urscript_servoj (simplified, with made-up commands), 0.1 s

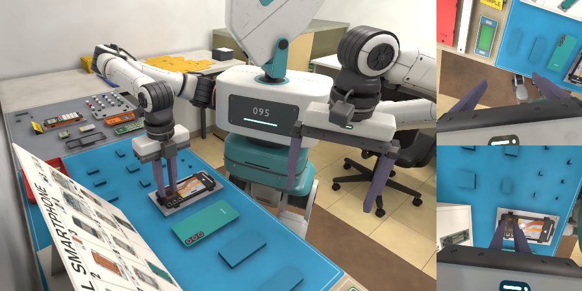R joints 123 42 -107 113 -65 86 3, 393 -165 40, 0 0 -100, -89 45 0, 22. L joints 130 45 -95 100 -58 107 -122, 393 213 171, 0 0 -100, 0 -100 0, 128. Torso joints 209. Base. Camera 840 198 514, -77 -37 -52, -44 90 0
right: servoj([2.1475, 0.7279, -1.8682, 1.9698, -1.1425, 1.5066, 0.0604])
right: rq_move(210)
left: servoj([2.2703, 0.7835, -1.6667, 1.7379, -1.0047, 1.8720, -2.1214])
left: rq_move(0)
set_torso([0.209])
set_base([0.000, 0.000, 0.0000])

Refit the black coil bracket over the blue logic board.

right: servoj([2.1464, 0.7282, -1.8686, 1.9704, -1.1436, 1.5057, 0.0608])
set_base([0.000, 0.000, 0.0002])
